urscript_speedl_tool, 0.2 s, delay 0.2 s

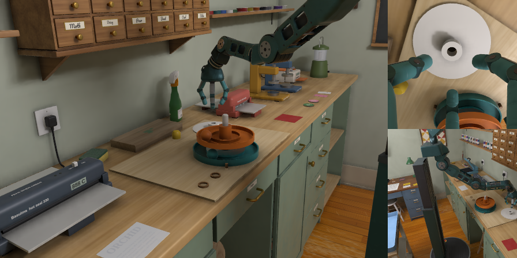R 66 380 1423, 0 100 0, 82 0 -58, 61, tips 0 -39 152, 33 19 152, -34 19 152. Base. Camera 502, -1 33 95, 100 4 0

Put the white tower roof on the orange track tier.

speedl(in_tool([-0.001, 0.001, 0.088, 0.00, 0.00, 0.00]), a=5)
rq_move(150)
set_thumb([0.000, 0.000, 0.000])
set_index([0.000, 0.000, 0.000])
set_middle([0.000, 0.000, 0.000])
set_base([0.000, 0.000, 0.00])
